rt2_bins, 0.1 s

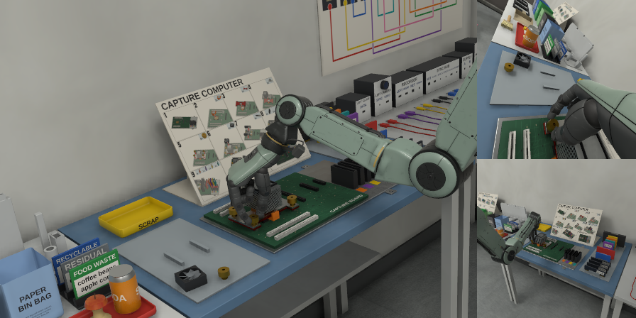R 637 209 855, 1 -2 -100, 59 80 -1, 3, tips 8 39 149, 33 69 151, 8 54 84, -14 50 75. Base. Camera -389 1007 1493, 74 -56 -36, -63 -76 -11

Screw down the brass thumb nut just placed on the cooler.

0 128 128 128 128 128 128 255 129 128 127 127 128 128 128 128 128 128 128 128 128 128 128
